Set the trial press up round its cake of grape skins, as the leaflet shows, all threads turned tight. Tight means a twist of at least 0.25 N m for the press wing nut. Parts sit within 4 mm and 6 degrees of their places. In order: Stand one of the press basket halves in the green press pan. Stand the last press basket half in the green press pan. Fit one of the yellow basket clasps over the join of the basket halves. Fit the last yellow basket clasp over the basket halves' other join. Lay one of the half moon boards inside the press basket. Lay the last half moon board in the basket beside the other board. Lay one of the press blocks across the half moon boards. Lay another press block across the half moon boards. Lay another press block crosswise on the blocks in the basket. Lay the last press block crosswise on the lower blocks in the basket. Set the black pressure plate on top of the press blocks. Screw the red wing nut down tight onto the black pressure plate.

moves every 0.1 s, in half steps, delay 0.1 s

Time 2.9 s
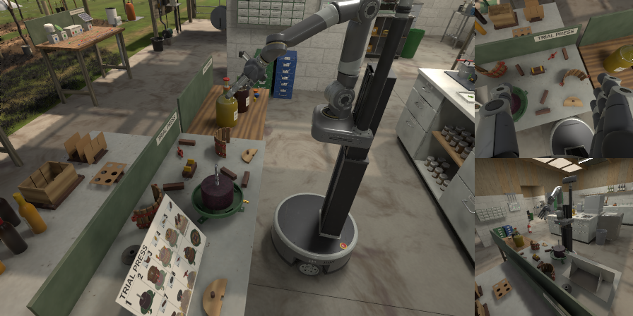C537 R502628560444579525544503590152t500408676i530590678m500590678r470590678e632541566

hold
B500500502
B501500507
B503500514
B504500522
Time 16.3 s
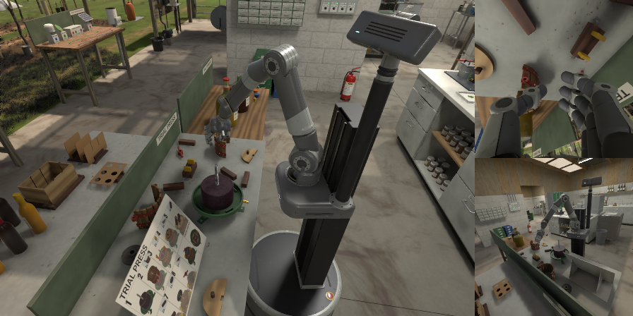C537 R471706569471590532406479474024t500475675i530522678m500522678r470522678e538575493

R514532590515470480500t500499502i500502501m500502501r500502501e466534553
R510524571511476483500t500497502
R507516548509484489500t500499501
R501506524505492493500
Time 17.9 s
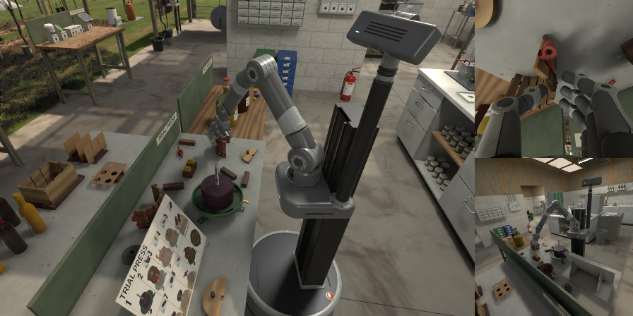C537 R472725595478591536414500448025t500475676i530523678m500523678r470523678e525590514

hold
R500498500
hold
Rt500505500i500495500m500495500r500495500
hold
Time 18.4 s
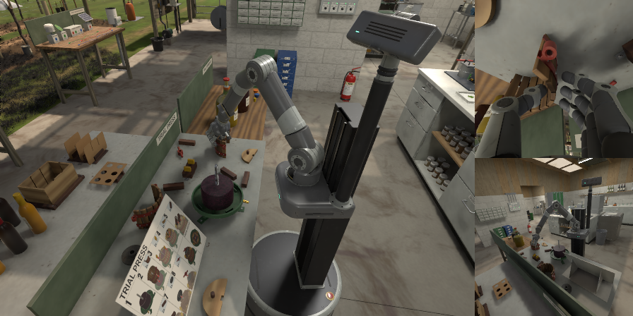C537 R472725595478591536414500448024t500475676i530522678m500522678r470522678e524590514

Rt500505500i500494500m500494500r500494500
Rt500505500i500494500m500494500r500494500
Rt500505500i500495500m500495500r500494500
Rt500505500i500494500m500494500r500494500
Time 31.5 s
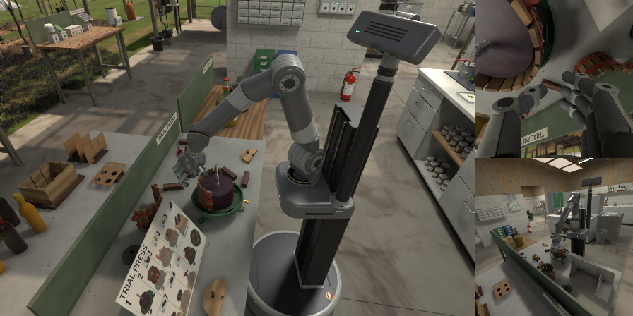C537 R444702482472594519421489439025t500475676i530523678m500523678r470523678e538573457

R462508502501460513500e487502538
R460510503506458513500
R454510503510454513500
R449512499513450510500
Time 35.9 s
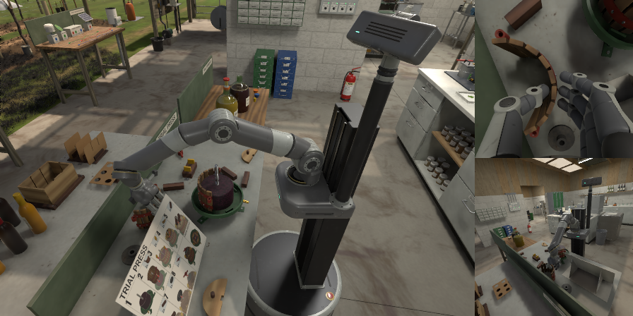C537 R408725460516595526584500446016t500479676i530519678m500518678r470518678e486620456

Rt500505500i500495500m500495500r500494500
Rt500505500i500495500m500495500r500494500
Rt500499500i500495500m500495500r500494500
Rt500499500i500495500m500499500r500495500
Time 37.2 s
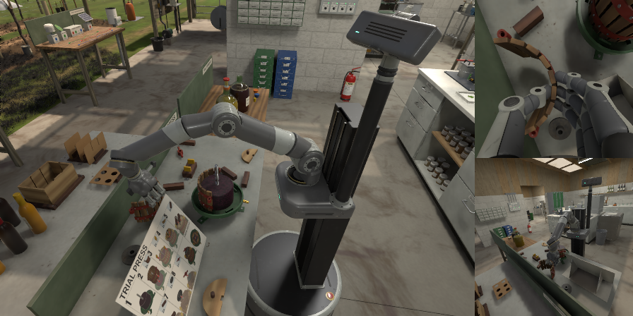C537 R408710460516595526584500446002t500486675i530509677m500511678r470508678e489614457

R524390505503500499500
R531392508
R537396509
R548400509
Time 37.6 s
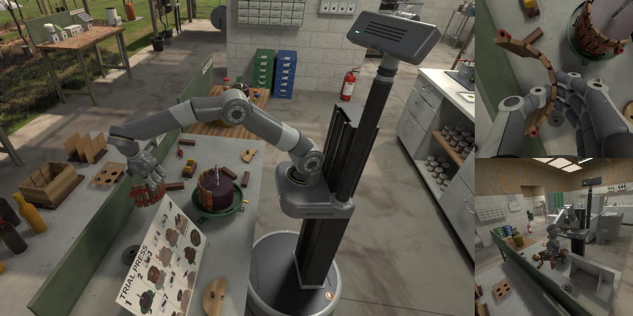C537 R414687461516595526585501447002t500486675i530509677m500511678r470508678e497602458

R558406511
R568414512
R578422514
R585430513
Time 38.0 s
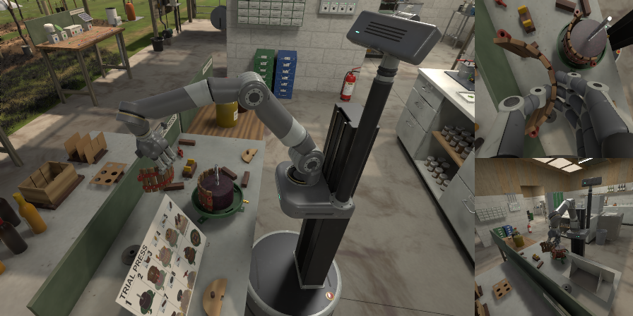C537 R427667464516595526585501447002t500486675i530509677m500511678r470508678e511588460

R592438511
R599448512501500498500
R603458511
R607466508501498498500
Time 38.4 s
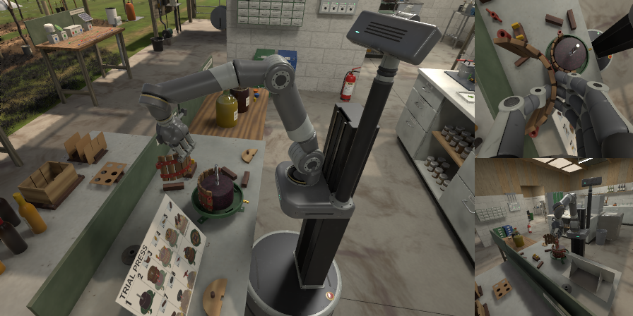C537 R448655467515595526585501447002t500486675i530509677m500511678r470508678e531575463

R607474507
R608482505
R611490504501498498500
R611498502
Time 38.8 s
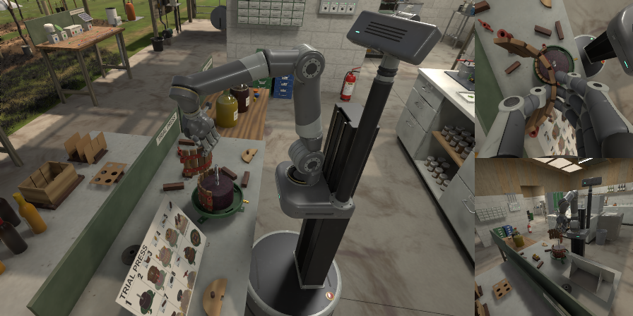C537 R472650469515595526585501448002t500486675i530509677m500511678r470508678e554568467

R610508501
R608518500501500496500
R604532499501498496500
R598550496e576508524
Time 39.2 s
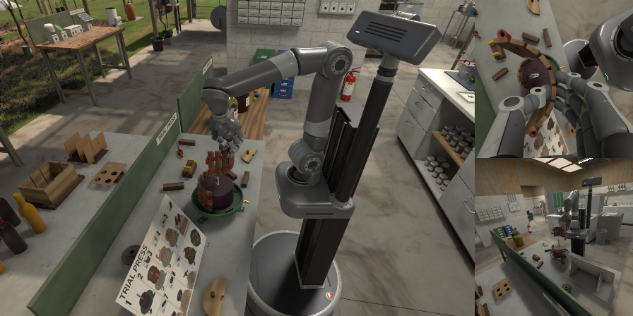C537 R495653469515595527586501449002t500486675i530509677m500511678r470508678e577566472

R581568496
R554584500501498498500
R527598502
R502604505
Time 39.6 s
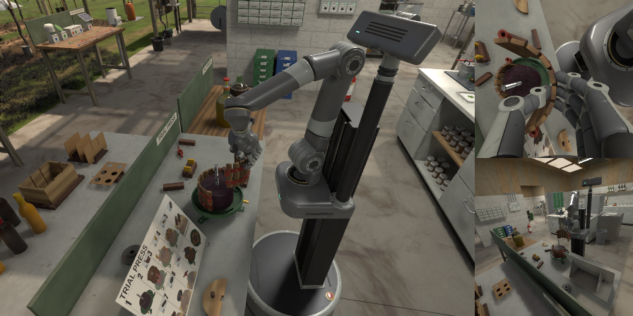C537 R511669469515595527587500451002t500486675i530509677m500511678r470508678e589567476

R481602510
R465596512499498502500
R461584510
R468562509499498502500
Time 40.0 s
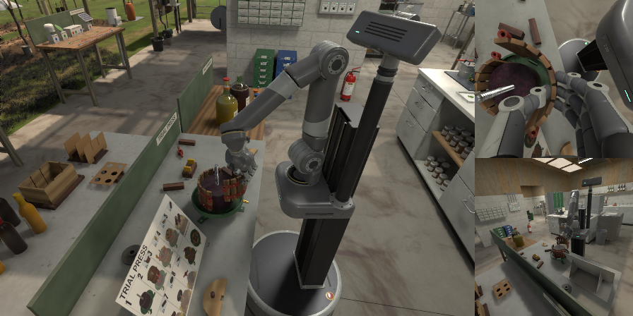C537 R506692471516595528587500451002t500486675i530509677m500511678r470508678e574566471

R477538508
hold
R497500501
hold
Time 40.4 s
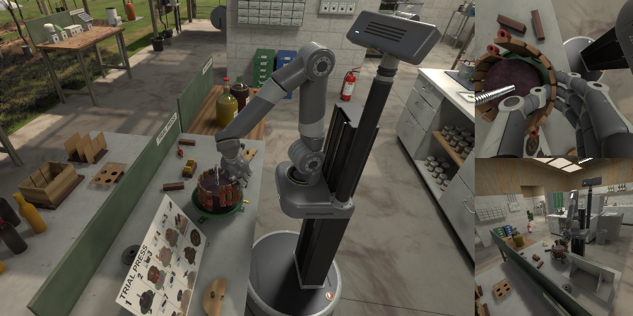C537 R502699472516595527587500452002t500486675i530509677m500511678r470508678e562566469

hold
hold
hold
R501498498
hold
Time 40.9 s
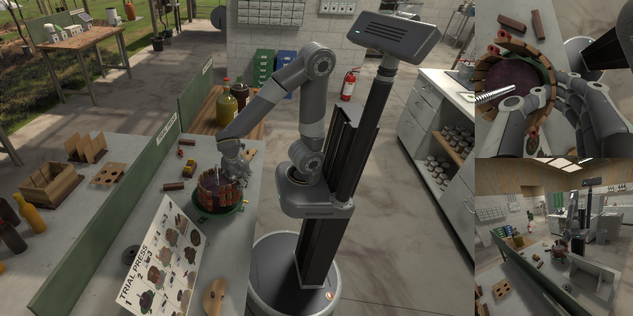C537 R502699472515595527588500452002t500486675i530509677m500511678r470508678e563566469

hold
hold
R487510501501498503500
R475522503503498503500
R472530506504498501500
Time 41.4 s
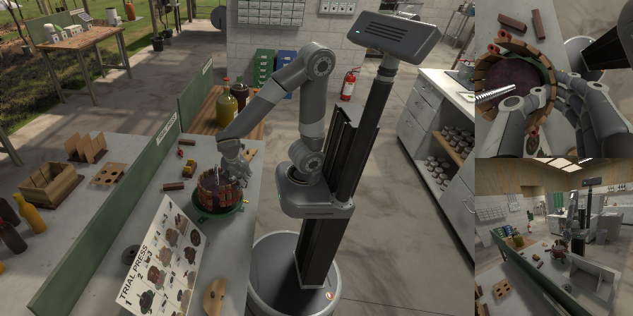C537 R501700472514595527588501452002t500486675i530509677m500511678r470508678e561566468

R476534506504498501500
R486534503
R496530500
R500516500
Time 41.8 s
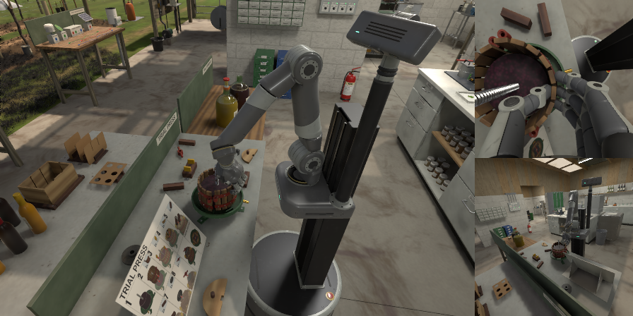C537 R496708473514595529588502453002t500486675i530509677m500511678r470508678e551568466

hold
hold
Rt500519491i500491496m500489495r500491496
Rt500507498i500497499m500496499r500497499
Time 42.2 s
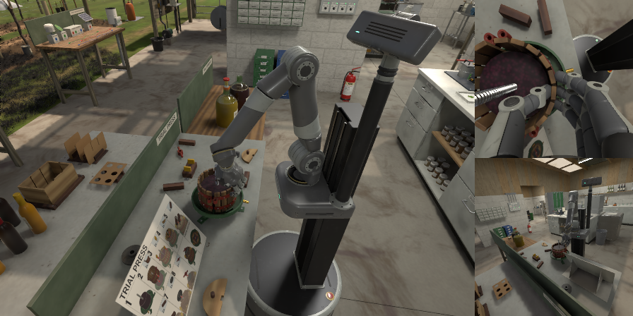C537 R496710473513595529588502453002t500486675i530509677m500511678r470508678e549569465

Rt500499500i500501500m500501500r500501500
Rt500498500i500502500m500502500r500502500
Rt500497500i500503500m500503500r500503500
R500494500t500496500i500504500m500504500r500504500
R500476500t500491500i500510500m500509500r500512500
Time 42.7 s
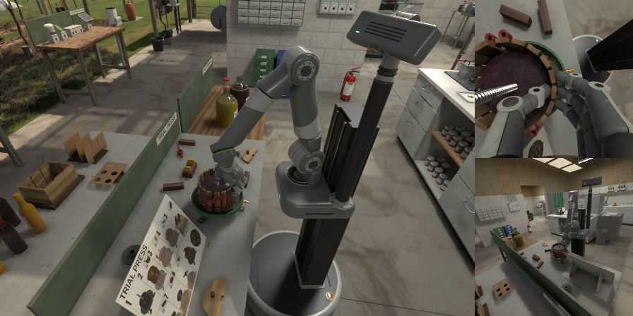C537 R496710473513595530588502453009t500483676i530512678m500514678r470511678e549569465

R500454500t500493500
R500430500i500507500
R502414501
R500410500
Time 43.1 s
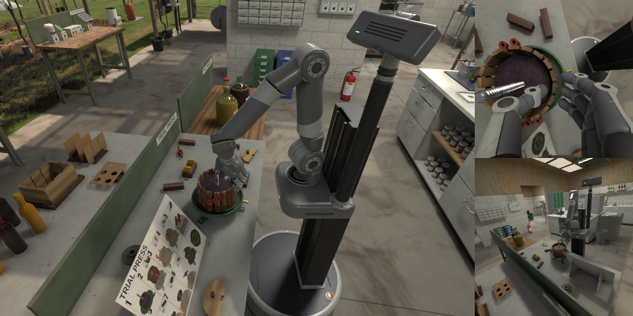C537 R496698473513595530588503453024t500476676i530522678m500522678r470522678e558567467

R499414502
R494432510
R489454517
R490478513
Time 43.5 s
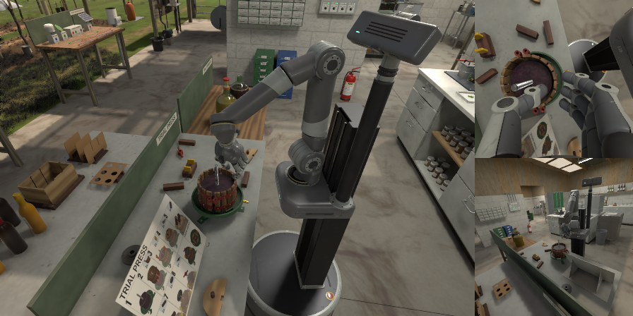C537 R496681474512595529588503453024t500475676i530523678m500523678r470523678e570566471

R496494505
R500500500500500500500
R500500500
Rt500499500i500501501m500501500r500501500
Rt500490504i500516504m500510503r500514504
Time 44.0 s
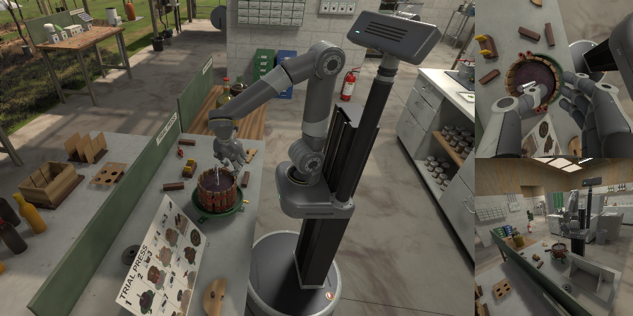C537 R495679476513595529588503453024t500475676i530523678m500523678r470523678e571566471

Rt500471507i500550504m500531506r500547505
Rt500447504i500580490m500550503r500576493
Rt500443496i500579476m500550497r500580477
Rt500461494m500538494r500555475
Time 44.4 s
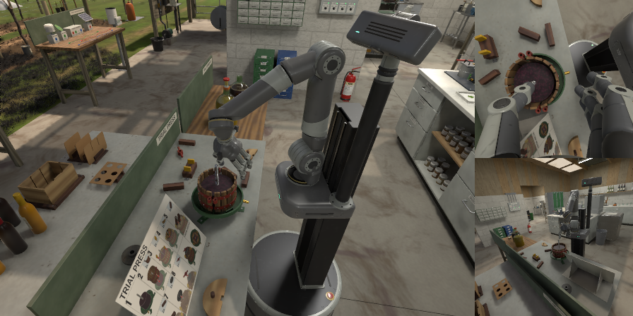C537 R495679476513595529588503453101t500439684i530587679m500562684r470583680e571566471

Rt500479494i500522486m500520495
Rt500489496i500510493r500510492
hold
R497500501499502502500t500502499m500497500
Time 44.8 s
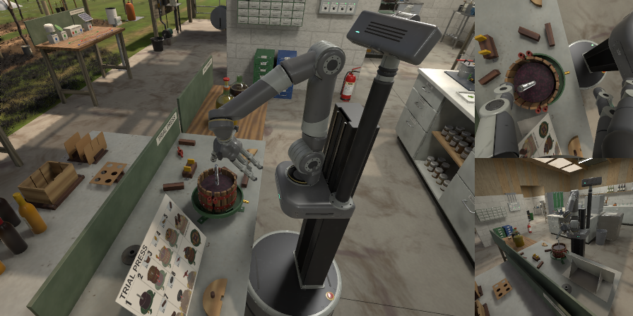C537 R495679476513595529588503453152t500409677i530624658m500590679r470624658e571566471

R485500505499510508500t500511500m500488500
R469500507496520516500
R450500512491530527500t500510499m500490499
R437500518490538535500t500508499m500490499
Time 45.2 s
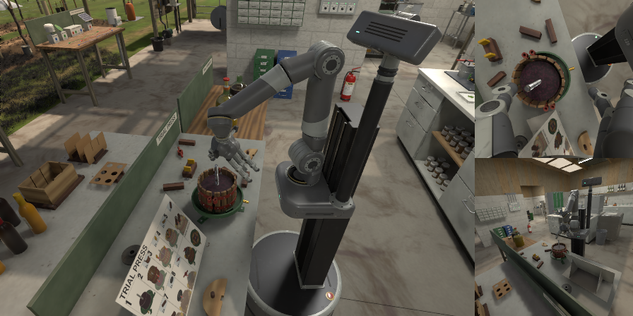C537 R490679477508596526582509444137t500418677i530625657m500578679r470624657e570566471

R433500523489544539500t500507499m500490499
R431502526486546540500t500506500m500489500
R433504533484546539500t500507500m500488500
R437508539482546538500t500507499m500487500
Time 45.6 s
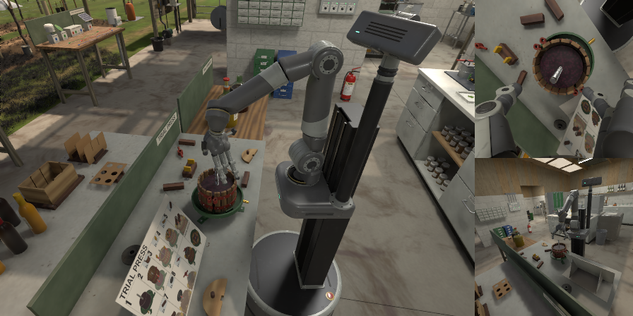C537 R474680481488598518554521419115t500427676i530625657m500565678r470624657e570566472

R442514552483548536500t500508499m500488500
R451520562485548533500t500508500m500488500
R463526571484550528500t500509500m500488500
R473532578483554526500t500509500m500488500
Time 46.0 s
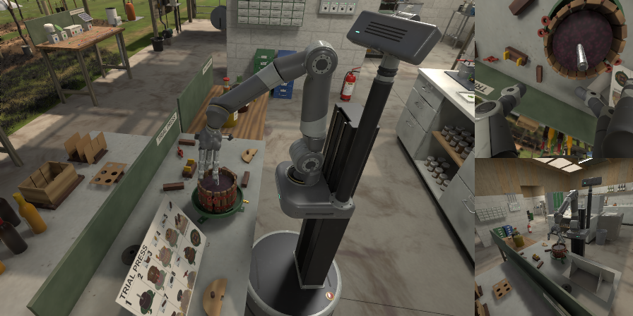C537 R462683493470594514515519403091t500435676i530625657m500550678r470624657e567566472

R480534582485556520500t500510500m500495500
R483538586485556516500t500510500m500495500
R483540586484558513500t500510500m500496500
R484544584485558511500t500511500
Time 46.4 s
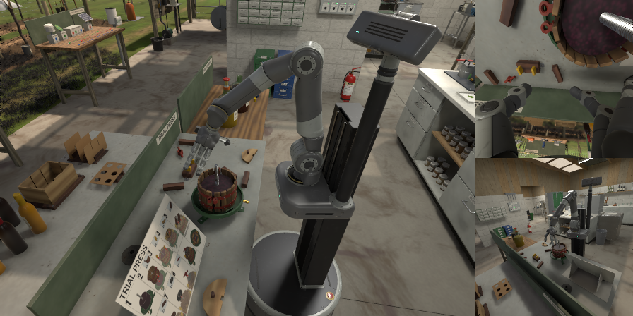C537 R457691511464592517471506404071t500446676i530625657m500541678r470624657e557567474

R482546583487558510500t500512500
R480546582488560508500t500505499i500499501m500489498r500499501
R477548579488560504500t500502500i500500499m500499500r500500499
R474550576489560500500t500505499i500499500m500495499r500499500
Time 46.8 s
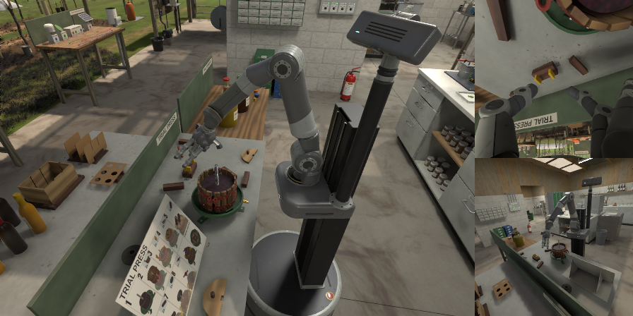C537 R452701529467592523432493427054t500457676i530624657m500534677r470624658e541571477

R469554572493560497500t500503500i500501499m500505501r500502498
R466556568493560495500e389562488
R462556562496560494500e385576482
R458556556499558491500e388588483
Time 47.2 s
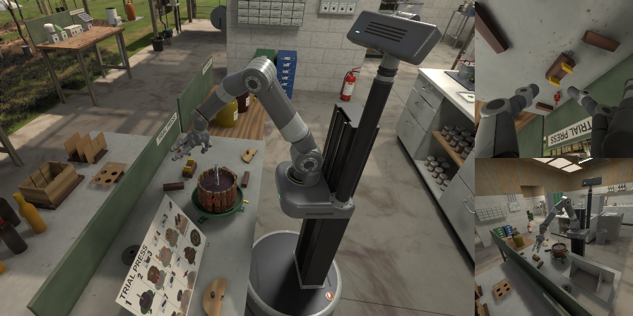C537 R446713545482594528406492466055t500459675i530625656m500537678r470622659e519582477

R457556547502556490500
R456554540504552491500
R463544528505542493500
R472532515505528498500
